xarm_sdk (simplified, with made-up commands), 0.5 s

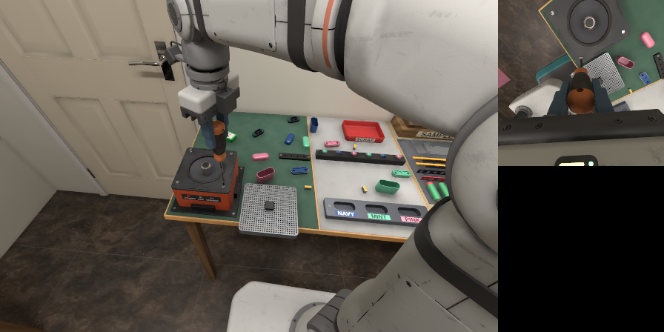R 348 278 272, 0 0 -100, 91 -42 0, 31. Base. Head 8 48. Camera 2 161 579, 66 9 -74, 14 -99 0
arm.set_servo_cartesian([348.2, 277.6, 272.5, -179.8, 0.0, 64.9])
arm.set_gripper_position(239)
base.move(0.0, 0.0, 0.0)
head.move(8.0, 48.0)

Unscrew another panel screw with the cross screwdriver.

arm.set_servo_cartesian([347.8, 277.5, 263.0, -179.9, -0.2, 93.5])
arm.set_gripper_position(167)
